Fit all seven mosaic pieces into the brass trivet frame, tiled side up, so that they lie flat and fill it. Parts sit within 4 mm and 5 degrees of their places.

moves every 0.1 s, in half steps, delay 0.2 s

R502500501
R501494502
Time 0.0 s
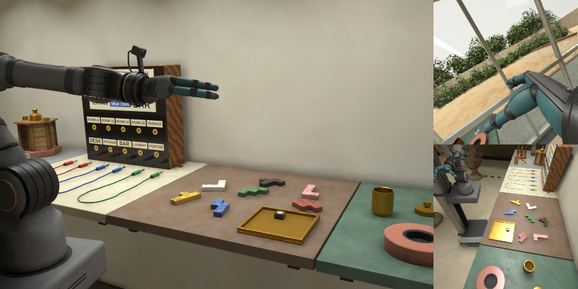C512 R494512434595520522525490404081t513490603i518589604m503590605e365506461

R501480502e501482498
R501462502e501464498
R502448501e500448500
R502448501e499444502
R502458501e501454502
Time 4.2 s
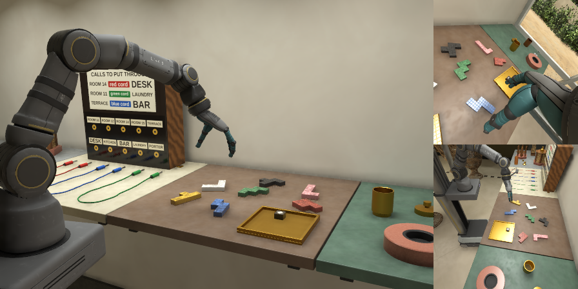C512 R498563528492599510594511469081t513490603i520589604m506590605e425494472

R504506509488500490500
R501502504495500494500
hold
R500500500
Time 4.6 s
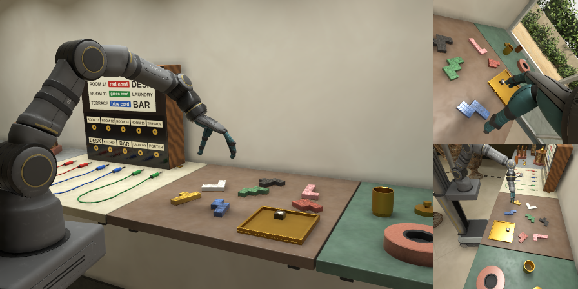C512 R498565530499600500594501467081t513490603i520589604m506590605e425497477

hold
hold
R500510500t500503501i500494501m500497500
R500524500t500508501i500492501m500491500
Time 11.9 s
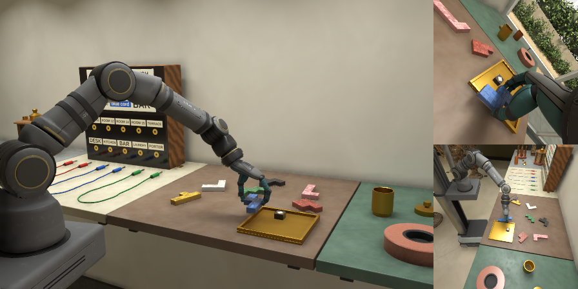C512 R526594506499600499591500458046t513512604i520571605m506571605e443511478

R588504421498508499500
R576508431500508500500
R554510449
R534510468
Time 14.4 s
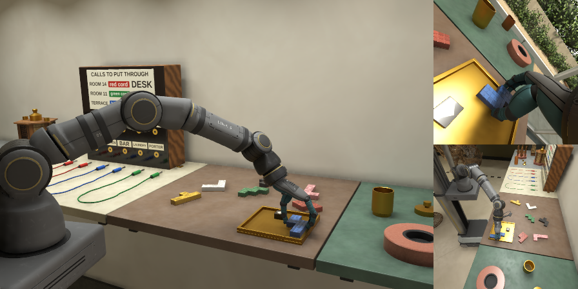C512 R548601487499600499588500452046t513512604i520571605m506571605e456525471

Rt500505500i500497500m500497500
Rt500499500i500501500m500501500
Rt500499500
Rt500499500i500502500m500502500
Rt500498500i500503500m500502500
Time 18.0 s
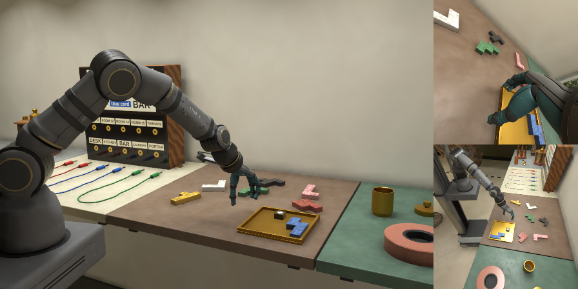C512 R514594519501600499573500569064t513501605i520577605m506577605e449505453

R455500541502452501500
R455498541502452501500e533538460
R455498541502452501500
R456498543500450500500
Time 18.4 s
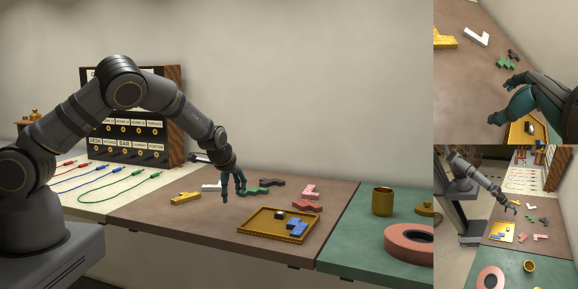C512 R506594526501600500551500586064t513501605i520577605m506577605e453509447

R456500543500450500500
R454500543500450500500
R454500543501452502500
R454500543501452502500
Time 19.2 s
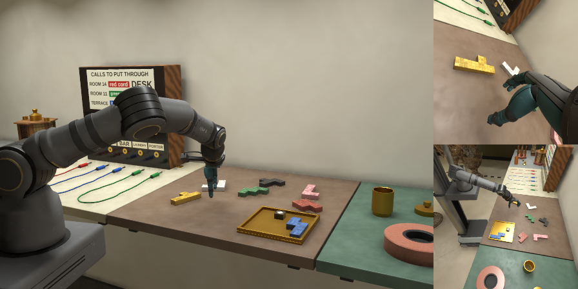C512 R491594540501600500497500600064t513501605i520577605m506577605e461524446

R454500543500450500500
R454500543500452500500
R454500543500452500500
R454502543500452500500
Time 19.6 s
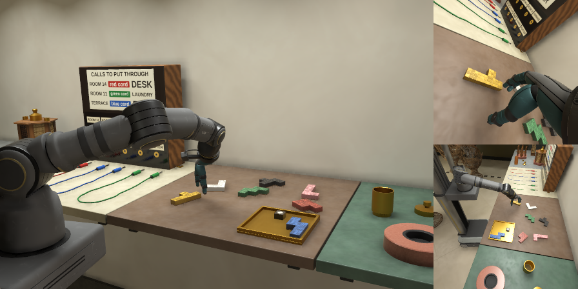C512 R485594546501600500472500596064t513501605i520577605m506577605e463531452

R454504543499452502500
R457510540499456502500
R463514535500460500500
R472516525500472500500
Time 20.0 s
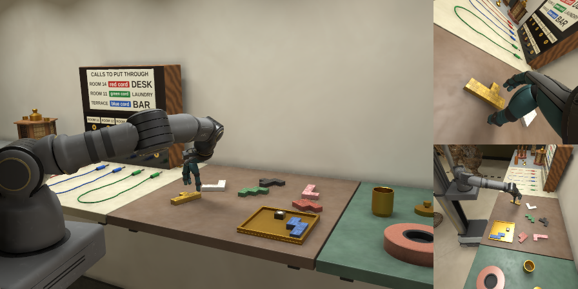C512 R477595553500600500447500585064t513501605i520577605m506577605e463536461

R483514516500482500500
hold
hold
hold
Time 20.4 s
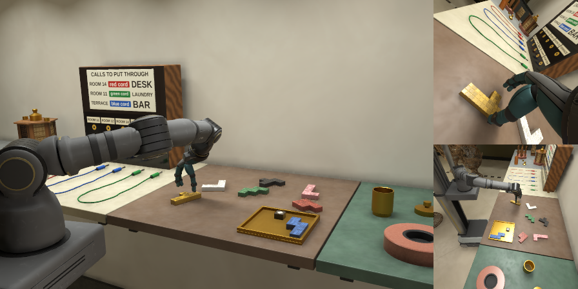C512 R474597556500600500436500577064t513501605i520577605m506577605e461540467

hold
R499510498500498500500
R498520493
R498526493
R499526496t500502500i500497500m500497500e504518495
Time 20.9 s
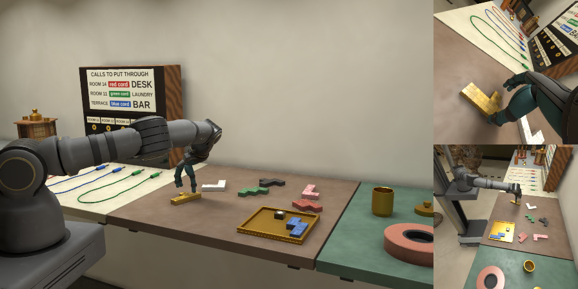C512 R473599556500600500435500576064t513501605i520577605m506577605e461540467

R500522500i500499500m500498500
R500518500t500509500i500496500m500495500
R502512501t500501500i500499500m500499500
Rt500508500i500495500m500495500
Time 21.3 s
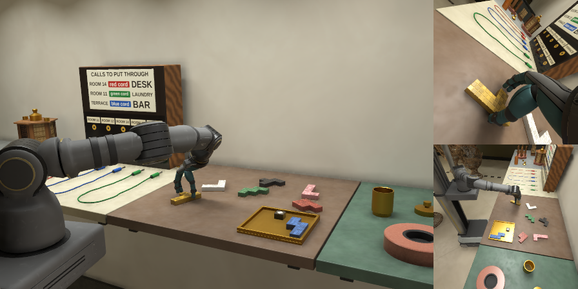C512 R473603555500600500435500576058t513504605i520575605m506575605e462543467

Rt500498500i500501500m500501500
Rt500501500i500498500m500498500
Rt500498500i500495500m500495500
Rt500498500i500495500m500495500
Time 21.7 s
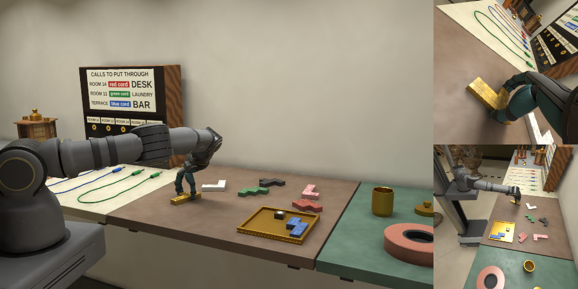C512 R473604555500600500435500576053t513507605i520573605m506572605e462543467

Ri500495500m500495500
Ri500495500m500495500
Rt500499500i500495500m500495500
Rt500499500i500498500m499500500
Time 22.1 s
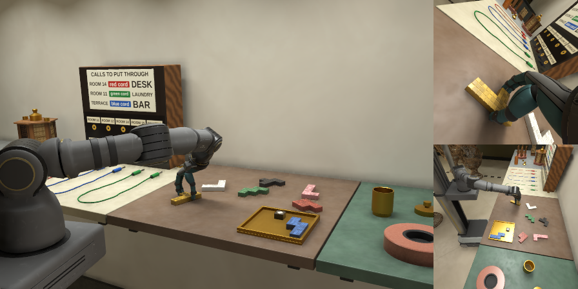C512 R473604555500600500435500576050t513505605i520567605m506567605e462543467

Rt500508500i500498500m500498499
Rt501517499i499495499m500495498
Rt501523498i499491499m500491498
Rt501520498m500490498
Rt501521497i499488498m500488497
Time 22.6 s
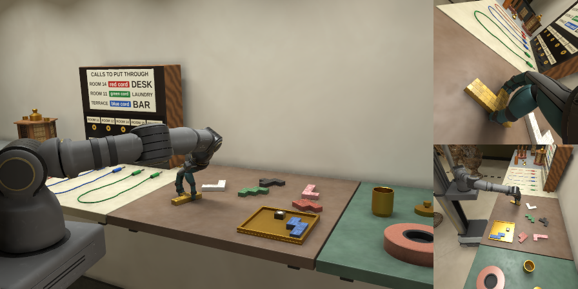C512 R473604555500600500435500576046t513507605i520566606m505566605e462543467

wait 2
R500488500i499489498
R500476500
R501460496500504500500
R505450491500510500500
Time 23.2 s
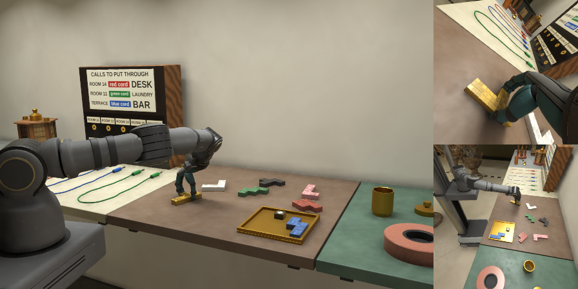C512 R473603555500600500435500576046t513506605i520565605m506565605e462543467

R513450483500522500500
R520458475500532500500
R528474469500542500500
R529488465499546502500
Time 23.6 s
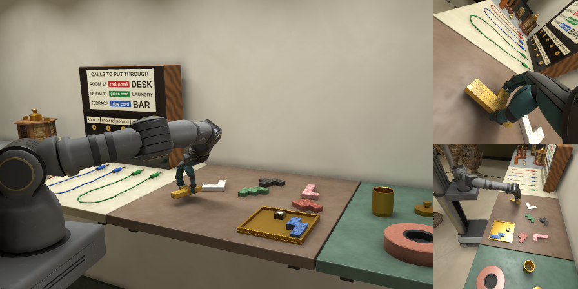C512 R475596554500600500441500581046t513506605i520565605m506565605e463537462

R532496463499550502500
R532498461499550502500
R532498461500550500500e494462448
R532498461500550500500
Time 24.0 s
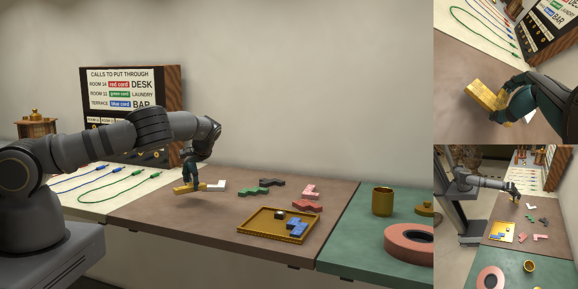C512 R480593547499600500468500595046t513506605i520565605m506565605e463530452

R532498461500550500500
R532500461500550500500
R532500461500550500500
R532498463500550500500
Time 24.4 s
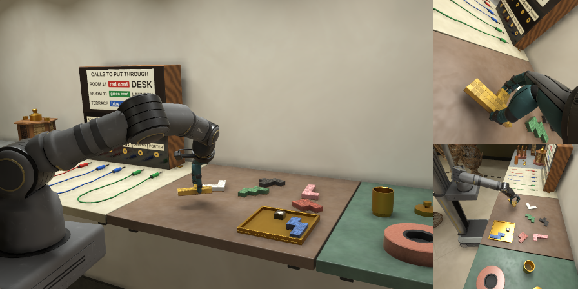C512 R485593541499600500492500600046t513506605i520565605m506565605e461523446

R532498463499550502500
R532498461499552502500t502522497
R534498462500552500500
R532498461500552500500
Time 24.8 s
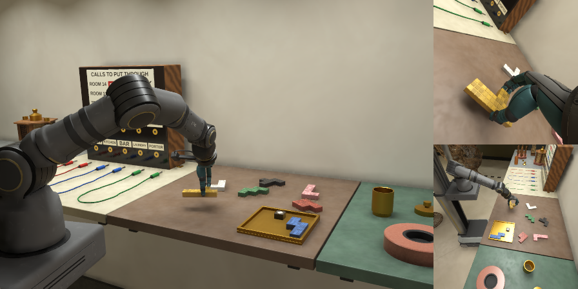C512 R490594535499600500521500598046t513506605i520565605m506565605e456514444

R532498463500550500500
R532498463500550500500
R532498463500550500500
R532498461500550500500
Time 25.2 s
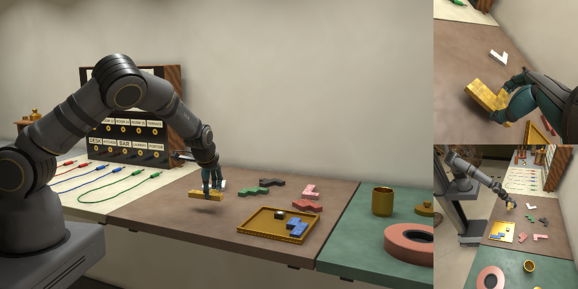C512 R495594529498600501549500587046t513506605i520565605m506565605e449505449

R532498461500552500500
R534498462500552500500
R533496464500550500500
R532496463500550500500
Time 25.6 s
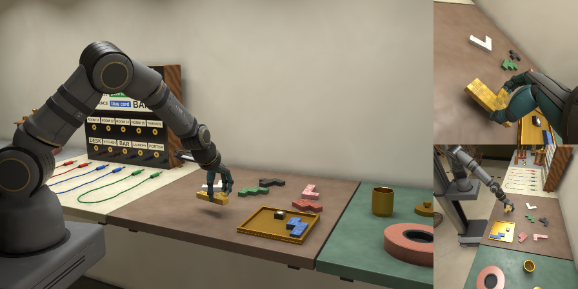C512 R501594522499600502572500569046t513506605i520565605m506565605e441499457

R532498461500550500500
R532498461500552500500
R534498462500552500500
R534496462500552500500e483504537
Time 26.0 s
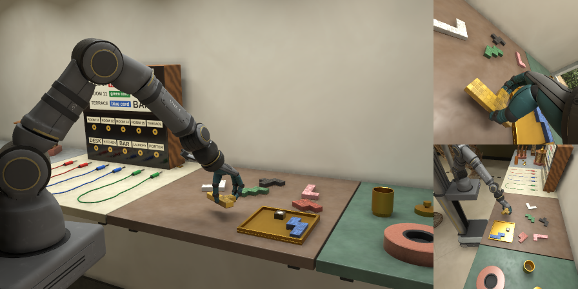C512 R507594515499600503591500543046t513506605i520565605m506565605e436497465

R532498461500550500500
R532498461500550500500
R532500461500550500500
R532498463500552500500
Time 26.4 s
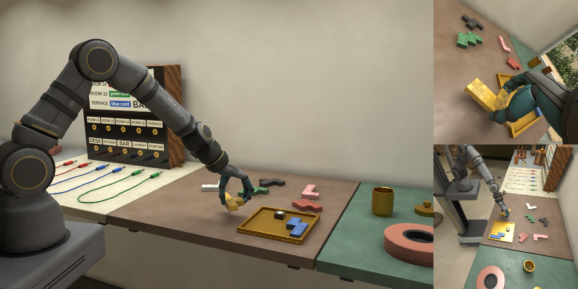C512 R512594510499600503598500518046t513506605i520565605m506565605e433498471

R532500461500552500500
R532498461500550500500
R532500461500550500500
R532500463501550498500
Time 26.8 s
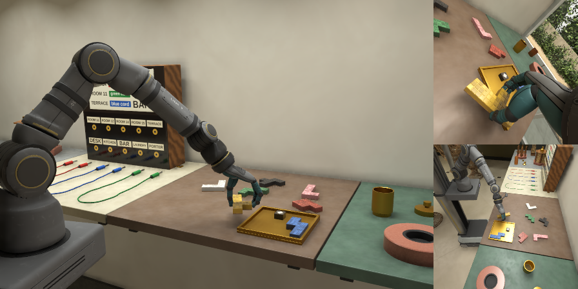C512 R517594503500600504599501488046t513506605i520565605m506565605e434501475

R528506467501546498500
R525510470500542500500
R519510478500530500500
R512510487500520500500
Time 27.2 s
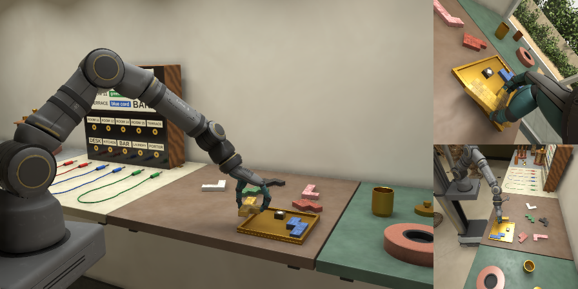C512 R523594496502600504591500459046t513506605i520565605m506565605e436505478

Ri500490498m499490497
hold
R501500498
hold
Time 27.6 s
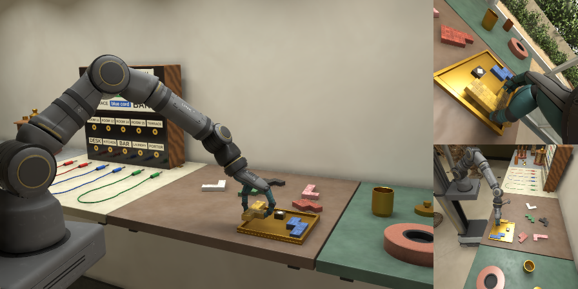C512 R524596495502600504587500451046t513506605i520565605m506565605e437507479

hold
R498500499
R498504499498498501500
R500506500497498503500
R501508498
R501508498498500501500
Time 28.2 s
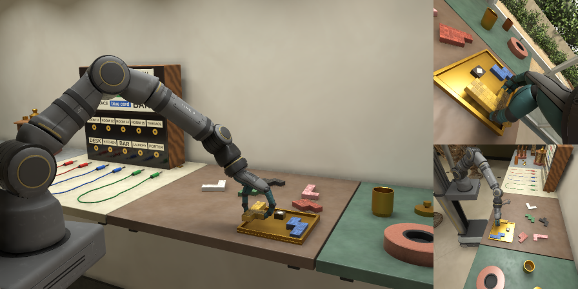C512 R524596495501600503588500452046t513506605i521565605m505565605e437507480

R500508500
R499510502
R499510502
R500510500
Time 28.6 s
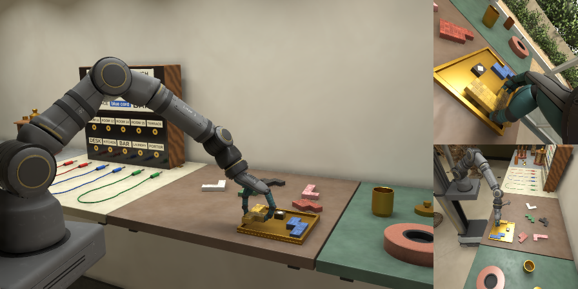C512 R524598494501600502588500452046t513506605i521565605m505565605e438508480

R500510500
R498510499
R496510499
R496508501
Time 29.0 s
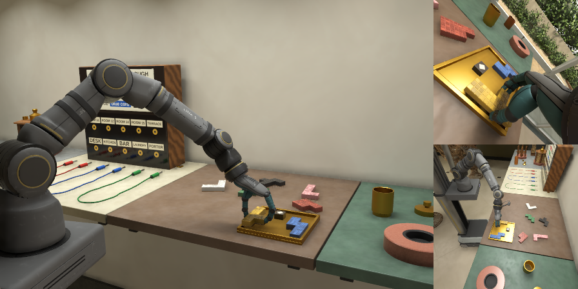C512 R524600494501600502588500452046t513506605i521565605m505565605e438509481

hold
R498500501
hold
hold
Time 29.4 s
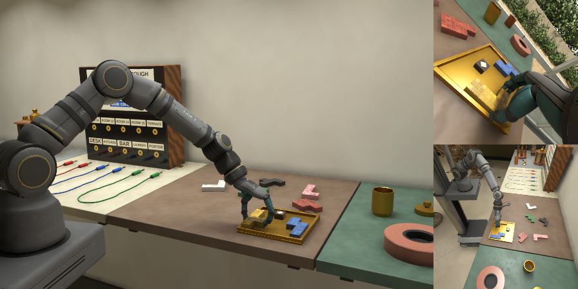C512 R523601494501600502588500452046t513506605i521565605m505565605e438510481

hold
R500500500t500511499i500495499m500495499
Rt500499500i500499500m500499500
Ri500501500m500501500
Rt500499500i500502500m500502500
R500498500t500499500i500503500m500502500
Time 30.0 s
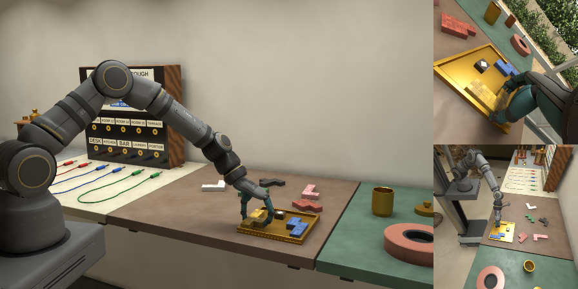C512 R523601494501600502588500452049t513504604i521566605m505566605e438510481

Rt500498500i500503500m500503500
Rt500497500i500507500m500507500
Rt500499500
Rt500501500i499504500
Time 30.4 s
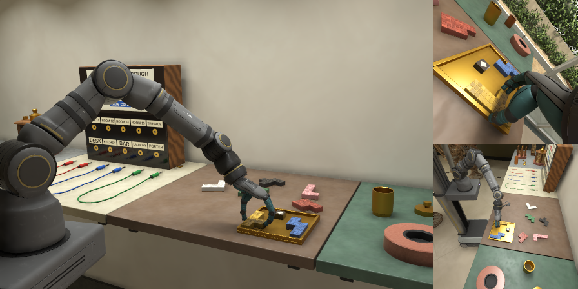C512 R523601494501600502588500452057t513502604i521571605m506571605e438510481

Rt500503500
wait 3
R500490500
R500478500
R499462504
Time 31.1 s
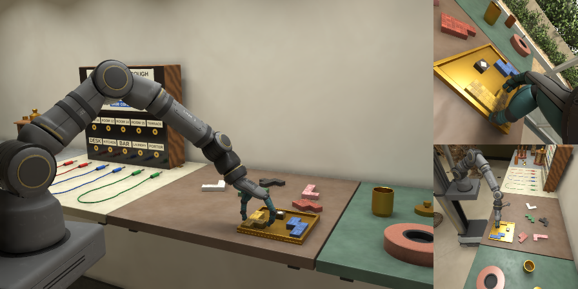C512 R523601494501600502588500452057t513504604i520574605m506574605e438509481

R497452510503498497500t500503500i500497500m500497500
R490454533508496488500t500505500i500495500m500495500
R481462557514492479500t500505500i500495500m500495500
R474478590519488470500t499505500i500495500m500495500
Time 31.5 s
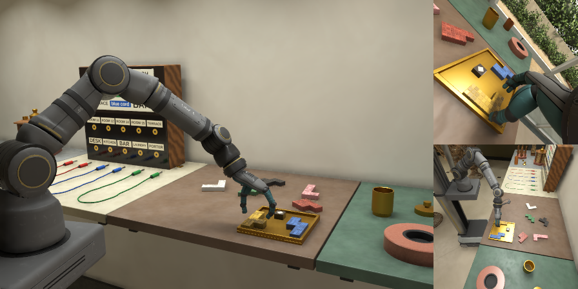C512 R523594496503600503588499452052t513507604i520571605m506572605e436506480

R468490611521486464500t499505500i500495500m500495500
R466498625518484468500t500505500e435522564
R464500631512484474500t500505500e445530559
R465500634504484487500t500501500
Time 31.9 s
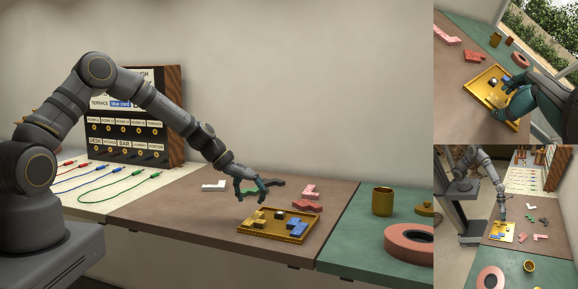C512 R519592513520597515590488458041t513512604i520566605m505566605e425506488

R469500635494484498500t500504500i500497500m500497500
R471500635486484513500t500499500i500499500m500499500
R473502634479484523500t500499500
R476504624475486530500i500501500m500501500
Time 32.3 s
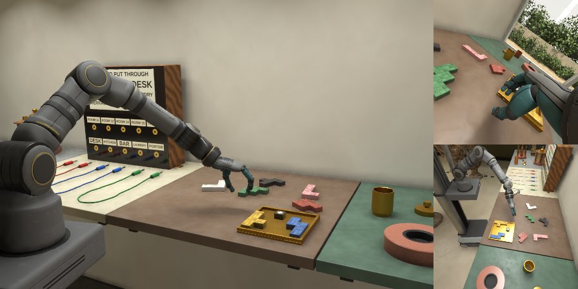C512 R514592535522596515593484467035t513516604i520563605m505563605e423512494

R479510608475486534500
R483512580481490528500
R490510549488492519500
R495504524
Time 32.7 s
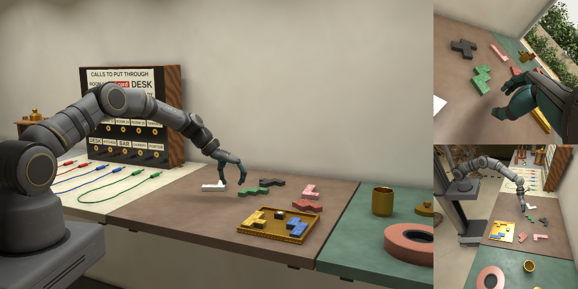C512 R509593553504600502597496475038t513514604i520564605m505564605e433527497

R499500510499498504500
hold
hold
hold
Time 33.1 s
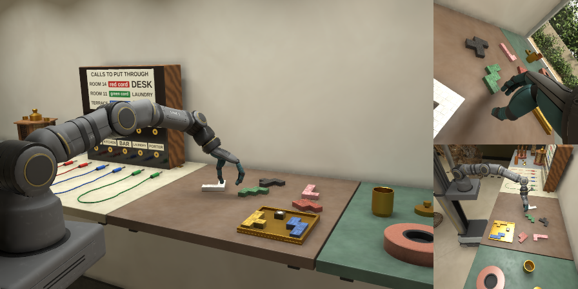C512 R508594556500600500597500477038t513514604i520564605m505564605e435534498

hold
hold
hold
R501496498
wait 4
